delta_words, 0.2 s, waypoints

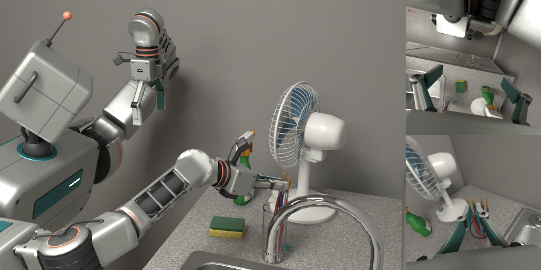R 187 571 1156, 81 37 46, 50 -1 -87, 12. L -156 472 1399, 0 100 0, 35 0 94, 144. Camera 1689, 0 35 94, 100 1 0

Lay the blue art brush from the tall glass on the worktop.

R right 3 away 1 tipaway 0 close 12 L right 0
